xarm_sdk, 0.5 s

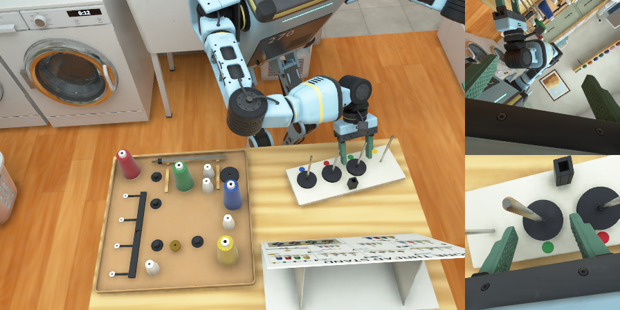R 536 -37 55, 49 -10 -87, -20 -98 0, 68. L 616 184 317, -27 -89 -38, 50 -46 73, 110. Base. Camera 954 -587 1008, -52 20 -83, 44 89 -6
right.set_servo_cartesian([536.4, -37.1, 54.7, 179.9, -30.1, -11.7])
right.set_gripper_position(524)
left.set_servo_cartesian([616.5, 183.6, 317.1, 117.1, 34.5, -0.8])
left.set_gripper_position(850)
base.move(0.0, 0.0, 0.0)

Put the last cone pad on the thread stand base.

right.set_servo_cartesian([518.9, -57.4, 162.9, 179.0, -30.3, -8.1])
right.set_gripper_position(563)
left.set_servo_cartesian([616.0, 183.6, 317.0, 117.1, 34.5, -0.8])
base.move(-0.1, 0.2, 0.0)
